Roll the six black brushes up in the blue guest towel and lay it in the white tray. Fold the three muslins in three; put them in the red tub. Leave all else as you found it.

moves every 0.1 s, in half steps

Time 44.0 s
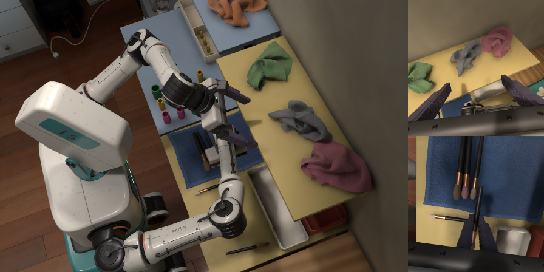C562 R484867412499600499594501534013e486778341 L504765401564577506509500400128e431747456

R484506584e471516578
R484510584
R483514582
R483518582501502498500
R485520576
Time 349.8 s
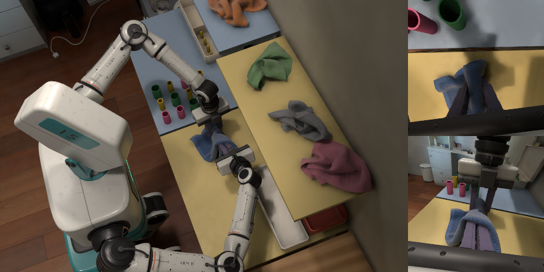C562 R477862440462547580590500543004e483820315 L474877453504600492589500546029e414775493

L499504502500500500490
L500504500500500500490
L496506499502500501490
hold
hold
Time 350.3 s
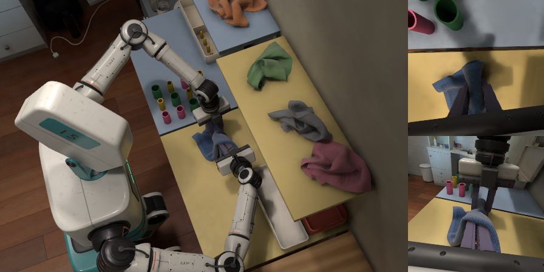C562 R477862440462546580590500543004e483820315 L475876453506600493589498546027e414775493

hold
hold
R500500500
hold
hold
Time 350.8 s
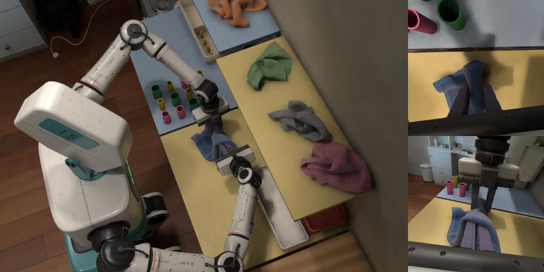C562 R477862440461547580590500543004e483820315 L474876453505600493589499546027e414775493

hold
R502500501500500500510
R502500501500500500509
hold
hold
hold
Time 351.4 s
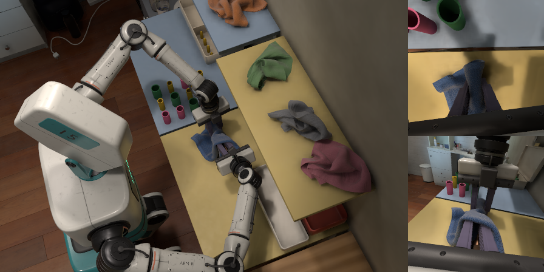C562 R477862440462546580590500543013e483820315 L474876453505600493589499546027e414775493

hold
hold
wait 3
R502500494
R506496484
R509494477
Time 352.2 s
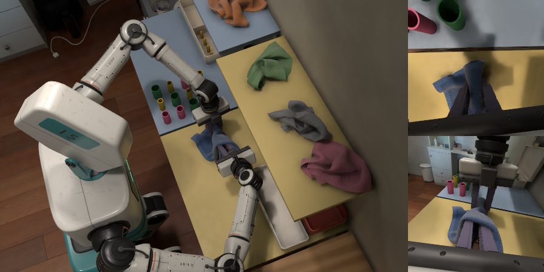C562 R478861438462547580590500543013e483820313 L474876453505600493589499546027e413775493

R511492472
R511492472
R512492473e502488476
R511494475
R512494473
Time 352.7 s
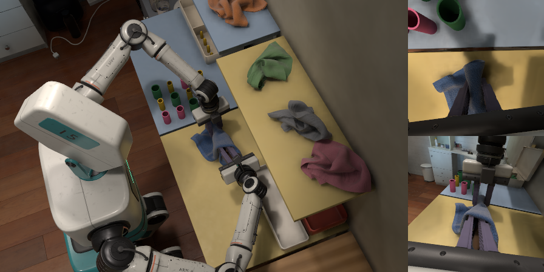C562 R481859431462546580590500543013e483818307 L474876453505600493589499546027e413775493

R509492471498500499500
R510488464496500499500
R510486461494502498500
R511486459494502498500
R510486461494500498500
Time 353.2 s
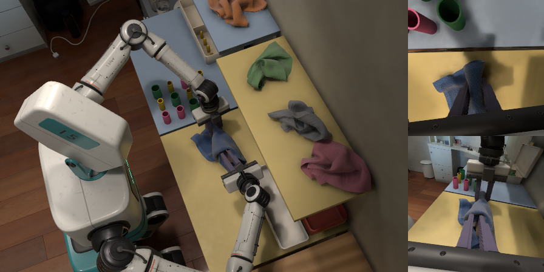C562 R484856420464551578591500542013e483814298 L474876453505600493589499546027e413775493

R510484461494500498500
R508484460494502498500
R507484461491502498500e500466469
R505482463488502495500
R505480463488502495500
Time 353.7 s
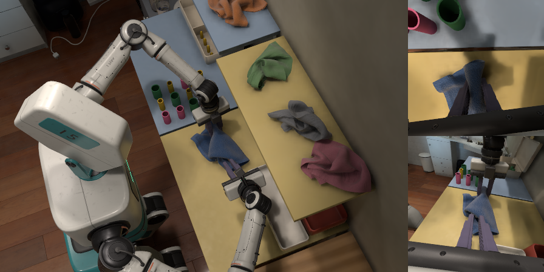C562 R486851410467558575592500540013e483807290 L474876453505600493589499546027e414775493

R504480461488502495500
R504482461488504495500
R503486471491502498500
R502494486496500499500
R501498498
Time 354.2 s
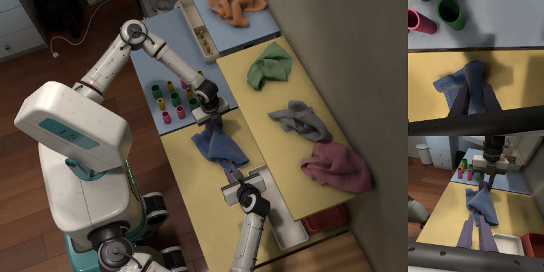C562 R487848402471564571592500538013e482801284 L474876453505600493589499546027e414775493

hold
hold
hold
L494500500
L494494500
L498488499e498488499
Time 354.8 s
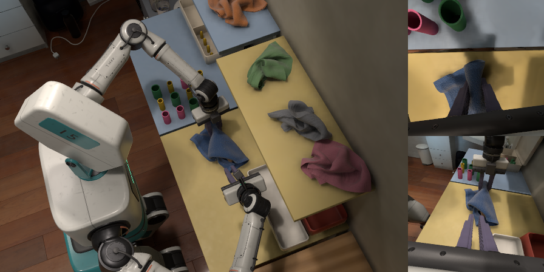C562 R487848403470564571592500538013e482801284 L474875453505600493589499546026e413775493

L497486497499500502490e500486497
L498480499
L496478499500502500490
L497476497500502500490
L497478497500500500490
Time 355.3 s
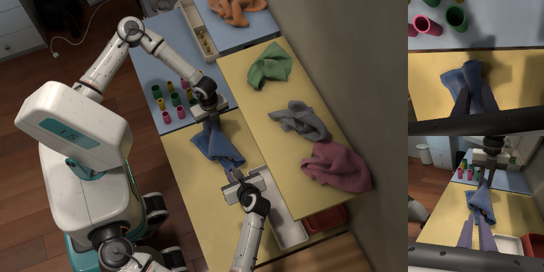C562 R487847403470564571592500538013e482801284 L473871453504600493589499546022e412771493

L498484499
hold
hold
hold
hold
hold
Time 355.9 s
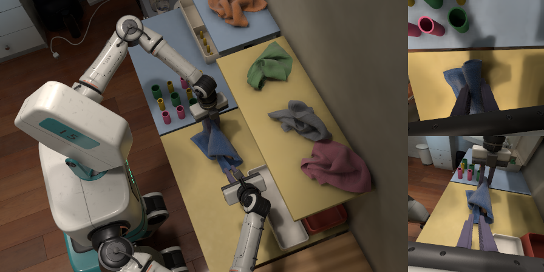C562 R487847403470564571592500538013e482801284 L473868453504600493589499546021e411770493

hold
hold
hold
hold
hold
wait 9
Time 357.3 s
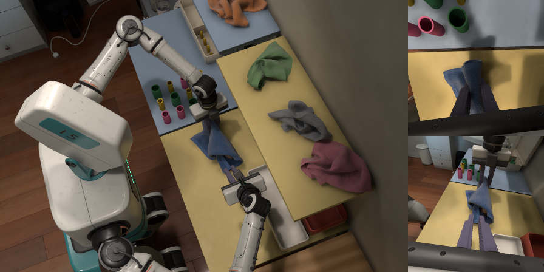C562 R487848403470564571592500538013e482801284 L473868453504600493589499546021e411770493

hold
hold
hold
hold
L500500500497500500500
hold
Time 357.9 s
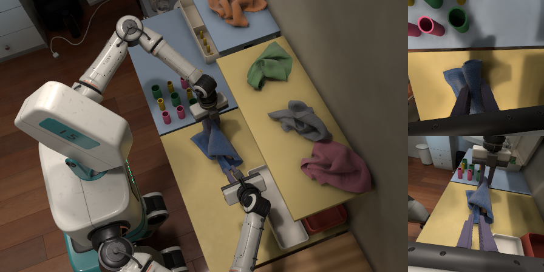C562 R487848403470564571592500538013e482801284 L473869453504600492589500546021e411771494

hold
hold
hold
R481510507500510500515 L490508494
R464520514500522500500 L479520490
R456524518500526500500 L475524489
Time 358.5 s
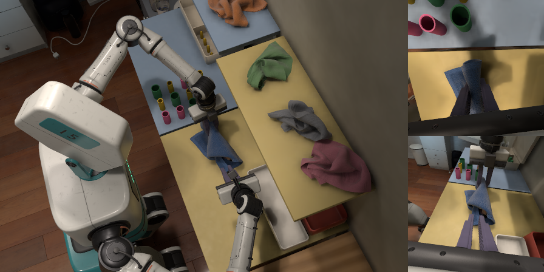C562 R484849404474564572594500534013e481801282 L471870452504600492589500546021e411771494

R456522518500526500500 L478524489
R456522518500526500500 L481520492
R457524516500524500500 L484518494e500516503
R455524516500524500500
R460522516500524500500e501534517
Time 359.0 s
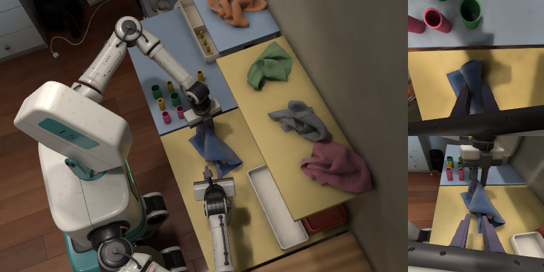C562 R472856408492564576599500511028e481802283 L467874450505600492589499546021e409773495

R480510512500516500500
hold
hold
hold
hold
hold
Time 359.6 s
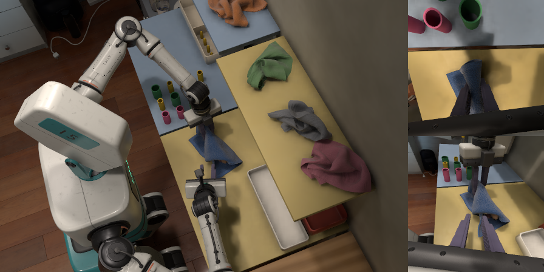C562 R468858410499564577600500501028e481805285 L467874450505599492589499546021e409774496

R500500500
hold
hold
hold
hold
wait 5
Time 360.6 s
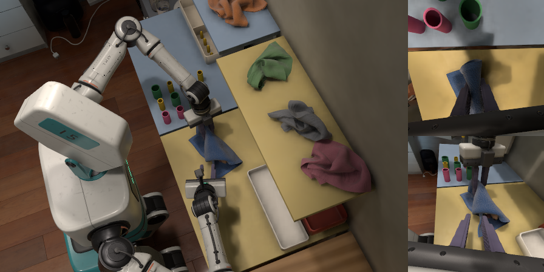C562 R467857410499564577600500501028e481805285 L467874450505599492589499546021e409774496

hold
hold
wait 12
L494506500
L494502500503500503510
L494502500502500501507
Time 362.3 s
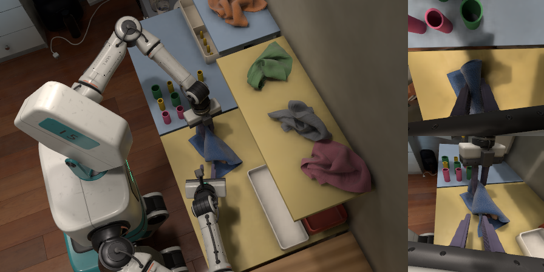C562 R468858410499564577600500501028e481805285 L467874449505600492589499546021e409773495

L497504500
hold
hold
L500500500502500501497
hold
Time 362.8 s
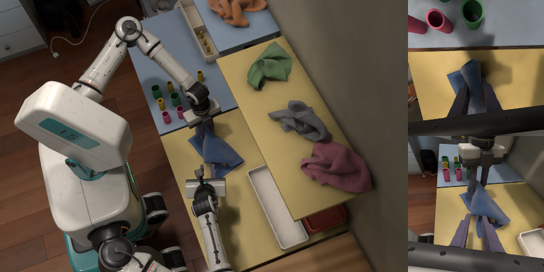C562 R468857410499564577600500501028e481805285 L466874450504600492589500546028e410773495

L502500501500500500500
L500502500498500499506
L500502500
hold
hold
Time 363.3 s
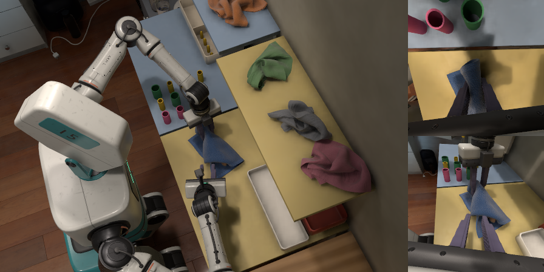C562 R468857410499564577600500501028e481805285 L466874450505600492589499546033e409774495

hold
hold
L500500500500500500506
hold
L500502500500500500506
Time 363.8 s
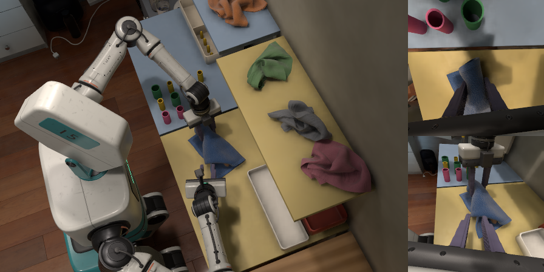C562 R468858410499564577600500501028e481805285 L466874450505600492589500546040e409774495

hold
L500502500
L500504500
L500506500
L500506500
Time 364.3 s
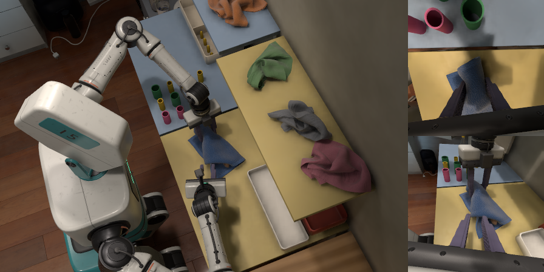C562 R468857410499564577600500501028e481805285 L466875450505600492589500546046e410774495

L500506500
L500506500
L500506500
L500506500
hold
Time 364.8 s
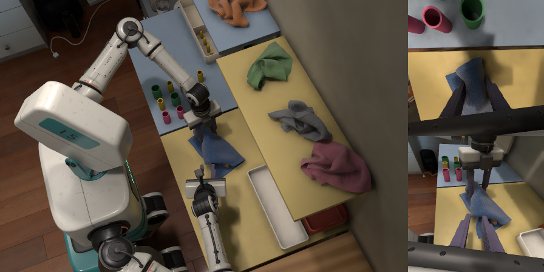C562 R468857410499564577600500501028e481805285 L466876450505600492589500546046e410775495

hold
hold
hold
hold
hold
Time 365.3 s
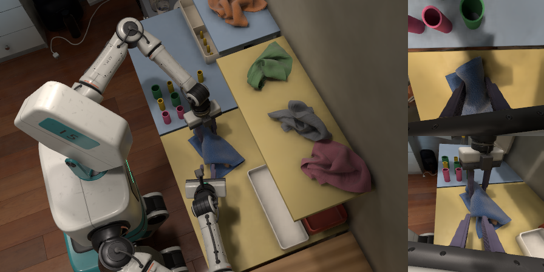C562 R468858410499564577600500501028e481805285 L466876450504600492589500546046e410775495

hold
hold
hold
hold
hold
